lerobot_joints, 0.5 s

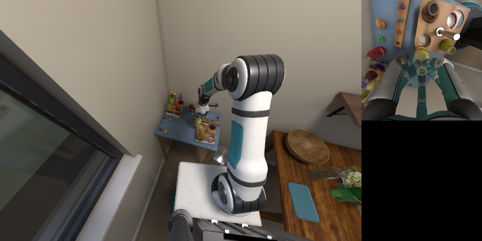R joints -12 32 110 1 37 -122, 551 109 209, 0 1 -100, -70 72 0, 20, tips 0 -17 146, 17 -6 146, 10 15 146, -11 15 146, -17 -6 146. Torso joints 862. Base. Camera 13 195 945, 55 6 -83, 10 -99 0
{"j1.pos": -12.3, "j2.pos": 32.2, "j3.pos": 110.0, "j4.pos": 0.7, "j5.pos": 37.4, "j6.pos": -122.3, "grip.pos": 12, "thumb_x.pos": 0.0, "thumb_y.pos": -17.2, "thumb_z.pos": 145.7, "index_x.pos": 16.5, "index_y.pos": -5.7, "index_z.pos": 146.2, "middle_x.pos": 10.5, "middle_y.pos": 14.7, "middle_z.pos": 146.2, "ring_x.pos": -10.5, "ring_y.pos": 14.8, "ring_z.pos": 146.4, "little_x.pos": -16.9, "little_y.pos": -6.0, "little_z.pos": 146.0, "t1.pos": 861.7, "forward.pos": 0.0, "left.pos": 0.0, "turn_left.pos": 0.0}

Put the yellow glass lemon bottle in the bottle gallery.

{"j1.pos": -8.0, "j2.pos": 32.4, "j3.pos": 111.7, "j4.pos": 0.2, "j5.pos": 36.1, "j6.pos": -130.1, "grip.pos": 3, "thumb_x.pos": 0.0, "thumb_y.pos": -10.3, "thumb_z.pos": 142.8, "index_x.pos": 5.5, "index_y.pos": -0.8, "index_z.pos": 140.2, "middle_x.pos": 4.5, "middle_y.pos": 4.6, "middle_z.pos": 140.1, "ring_x.pos": -3.8, "ring_y.pos": 4.3, "ring_z.pos": 139.9, "little_x.pos": -6.0, "little_y.pos": -1.0, "little_z.pos": 140.0, "t1.pos": 861.8, "forward.pos": 0.0, "left.pos": 0.1, "turn_left.pos": 0.0}
